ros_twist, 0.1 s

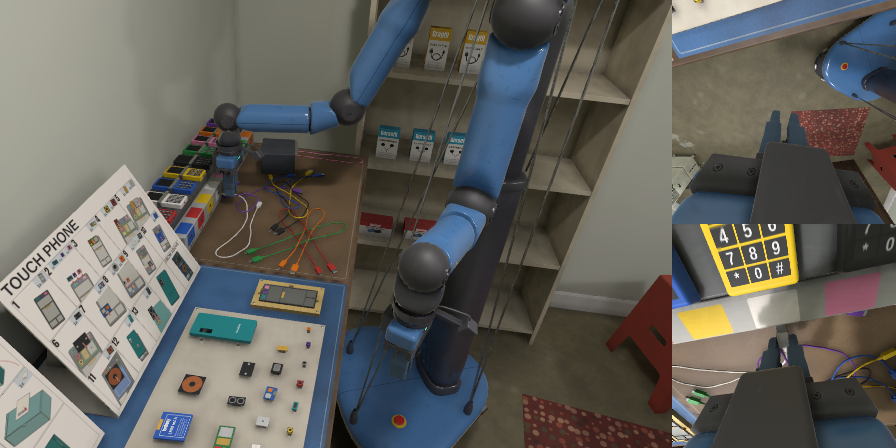R 535 -293 47, 0 0 -100, -39 -92 0, 15. L 324 468 112, 0 0 -100, -72 -70 0, 13. Base. Camera 649 984 792, -27 -79 -55, -96 28 8

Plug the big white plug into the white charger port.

right_twist: {linear: {x: 0.025, y: -0.014, z: 0.003}, angular: {x: 0.00, y: 0.00, z: 0.00}}
right_gripper: {position: 0.000}
left_twist: {linear: {x: 0.000, y: 0.000, z: 0.000}, angular: {x: 0.00, y: 0.00, z: 0.00}}
left_gripper: {position: 0.013}
cmd_vel: {linear: {x: 0.000, y: 0.000}, angular: {z: 0.00}}
